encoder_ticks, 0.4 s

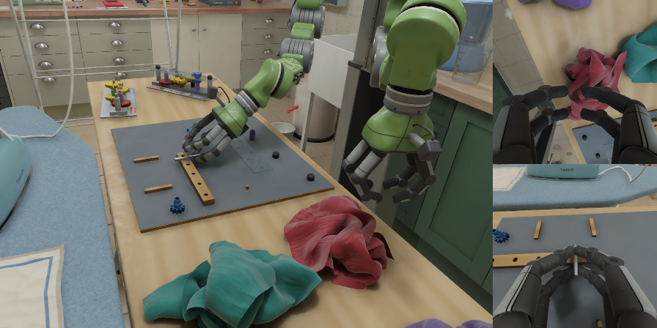R joints -50 -3 55 48 -19 -80 169, 571 140 43, 78 -3 -62, -3 -100 0, 0, tips 18 -6 146, 18 6 146, -18 11 146, -18 -8 146. L joints 49 -4 82 40 106 163 -141, 378 535 124, 0 0 -100, 95 -32 0, 17, tips 18 16 131, 18 -16 131, -18 -16 130, -18 16 130. Torso joints 705. Base. Camera 787 893 454, -37 -79 -49, -91 40 4
1485,2010,2669,2597,1836,1138,3973,0,18,-6,146,18,6,146,-18,11,146,-18,-8,146,2601,2004,2982,2504,3256,3908,444,17,18,16,131,18,-16,131,-18,-16,130,-18,16,130,705,0,0,2048

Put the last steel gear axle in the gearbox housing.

1485,2006,2686,2605,1849,1118,3965,1,18,-5,145,18,4,145,-18,7,144,-18,-4,145,2601,2004,2983,2504,3256,3908,444,17,18,16,131,18,-16,131,-18,-16,130,-18,16,130,705,0,0,2048
